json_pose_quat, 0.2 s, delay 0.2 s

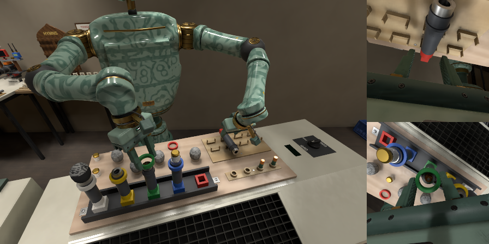R 567 -25 176, 14 14 -98, 71 -71 0, 46. L 409 321 68, -53 0 -85, 0 -100 0, 51. Base. Camera 902 18 523, -80 17 -58, 23 97 -4
{"right": {"position": [0.567, -0.025, 0.176], "rotation": [0.038, -0.919, -0.382, -0.094], "gripper": 0.046}, "left": {"position": [0.409, 0.321, 0.068], "rotation": [0.002, 0.962, 0.001, -0.273], "gripper": 0.051}, "base": [0.000, 0.000, 0.000]}

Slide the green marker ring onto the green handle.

{"right": {"position": [0.567, -0.025, 0.168], "rotation": [0.038, -0.919, -0.382, -0.095], "gripper": 0.036}}
